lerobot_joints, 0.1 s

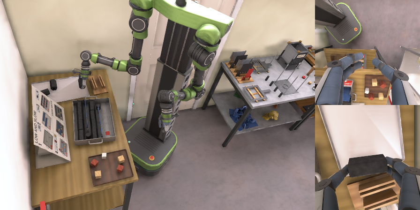R joints 59 -6 107 34 -100 72, 319 -517 78, 7 -25 -97, -63 -76 15, 74, tips 0 -45 145, 12 46 147, -12 46 146. L joints -14 -21 140 -36 -97 -128, 340 221 201, 0 0 -100, 64 77 0, 21, tips 0 20 146, 12 -18 146, -12 -19 147. Torso joints 753. Base. Camera 1219 543 1484, -60 -27 -76, -56 81 16
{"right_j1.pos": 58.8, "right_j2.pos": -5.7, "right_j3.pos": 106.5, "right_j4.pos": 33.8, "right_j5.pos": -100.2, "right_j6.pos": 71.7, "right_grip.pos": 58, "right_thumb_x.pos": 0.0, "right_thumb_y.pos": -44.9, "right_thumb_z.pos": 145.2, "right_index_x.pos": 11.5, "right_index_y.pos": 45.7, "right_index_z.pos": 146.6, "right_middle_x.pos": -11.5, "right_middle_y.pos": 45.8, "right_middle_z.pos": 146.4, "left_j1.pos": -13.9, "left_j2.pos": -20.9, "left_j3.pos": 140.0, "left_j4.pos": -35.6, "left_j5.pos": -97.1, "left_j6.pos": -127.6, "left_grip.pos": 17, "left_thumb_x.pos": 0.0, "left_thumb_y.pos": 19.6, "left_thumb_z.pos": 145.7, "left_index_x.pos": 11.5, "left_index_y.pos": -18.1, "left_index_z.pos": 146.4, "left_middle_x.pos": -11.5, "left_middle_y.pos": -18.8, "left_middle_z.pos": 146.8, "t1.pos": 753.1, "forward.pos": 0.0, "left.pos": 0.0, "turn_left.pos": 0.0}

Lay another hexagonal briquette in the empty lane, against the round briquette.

{"right_j1.pos": 46.4, "right_j2.pos": -11.6, "right_j3.pos": 120.7, "right_j4.pos": 25.4, "right_j5.pos": -99.5, "right_j6.pos": 85.9, "right_grip.pos": 47, "right_thumb_x.pos": 0.0, "right_thumb_y.pos": -24.0, "right_thumb_z.pos": 142.2, "right_index_x.pos": 11.5, "right_index_y.pos": 27.0, "right_index_z.pos": 144.6, "right_middle_x.pos": -11.5, "right_middle_y.pos": 28.2, "right_middle_z.pos": 144.5, "left_j1.pos": -13.9, "left_j2.pos": -20.9, "left_j3.pos": 140.0, "left_j4.pos": -35.6, "left_j5.pos": -97.1, "left_j6.pos": -127.6, "left_grip.pos": 16, "left_thumb_x.pos": 0.0, "left_thumb_y.pos": 19.6, "left_thumb_z.pos": 145.8, "left_index_x.pos": 11.5, "left_index_y.pos": -18.6, "left_index_z.pos": 146.4, "left_middle_x.pos": -11.5, "left_middle_y.pos": -18.9, "left_middle_z.pos": 146.8, "t1.pos": 753.1, "forward.pos": 0.0, "left.pos": 0.1, "turn_left.pos": 0.0}
